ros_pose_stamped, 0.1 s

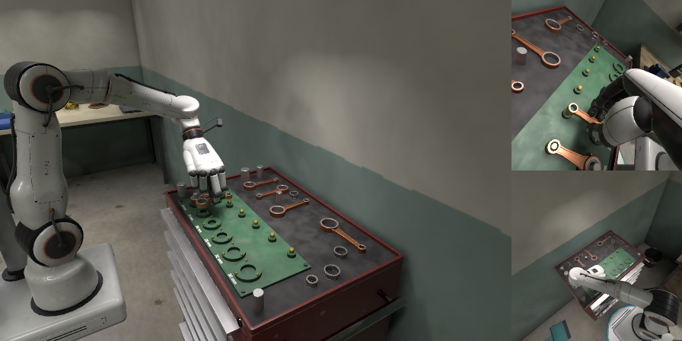R 510 51 61, 1 1 -100, 3 -100 -1, 11, tips 21 51 177, 33 83 178, 10 84 178, -14 60 79, -31 59 72. Base. Camera 197 -810 562, 44 80 -41, 87 -48 -1
pose: {position: {x: 0.5103, y: 0.0512, z: 0.0611}, orientation: {x: -1.000, y: -0.013, z: -0.006, w: 0.007}}
gripper: {position: 0.0109}
thumb: {thumb_x: 0.0214, thumb_y: 0.0514, thumb_z: 0.1766}
index: {index_x: 0.0331, index_y: 0.0831, index_z: 0.1778}
middle: {middle_x: 0.0104, middle_y: 0.0841, middle_z: 0.1777}
ring: {ring_x: -0.0140, ring_y: 0.0603, ring_z: 0.0794}
little: {little_x: -0.0310, little_y: 0.0595, little_z: 0.0721}
base: {forward: 0.0000, left: 0.0000, turn_left: 0.000}

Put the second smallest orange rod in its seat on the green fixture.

pose: {position: {x: 0.5105, y: 0.0507, z: 0.0615}, orientation: {x: -1.000, y: -0.013, z: -0.004, w: 0.010}}
gripper: {position: 0.0002}
thumb: {thumb_x: 0.0255, thumb_y: 0.0887, thumb_z: 0.1597}
index: {index_x: 0.0299, index_y: 0.0646, index_z: 0.1702}
middle: {middle_x: 0.0082, middle_y: 0.0658, middle_z: 0.1689}
ring: {ring_x: -0.0142, ring_y: 0.0606, ring_z: 0.0790}
little: {little_x: -0.0304, little_y: 0.0592, little_z: 0.0728}
base: {forward: -0.0002, left: 0.0000, turn_left: -0.001}
